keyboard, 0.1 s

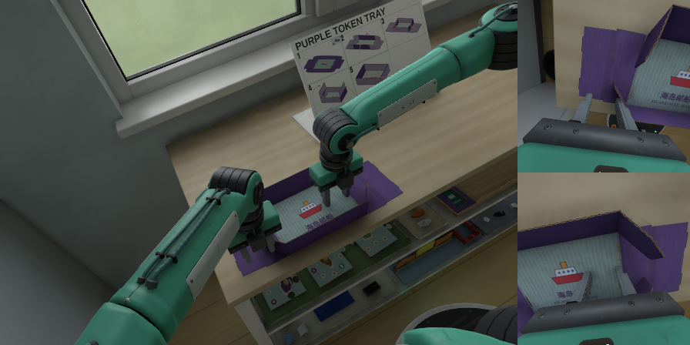R 78 619 479, 0 100 0, 91 0 42, 44. L -108 592 333, 0 100 0, 91 0 41, 44. Base. Camera 633, -13 72 68, 98 18 0

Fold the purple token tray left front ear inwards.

L> d8 w9
